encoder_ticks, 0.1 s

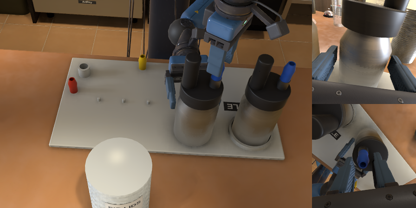R joints -30 70 37 0 -107 149, 657 122 249, 0 0 -100, 88 -48 -1, 36. L joints -27 2 90 -79 -38 -100, 631 92 98, 98 19 -9, 19 -98 0, 94. Torso joints 775. Camera 1193 20 736, -65 -2 -76, -9 99 5
1704,2845,2467,2052,831,3743,36,1745,2076,3067,1147,1612,911,94,775

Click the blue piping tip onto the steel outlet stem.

1714,2875,2461,2052,806,3711,36,1708,2032,3126,1154,1573,899,94,775
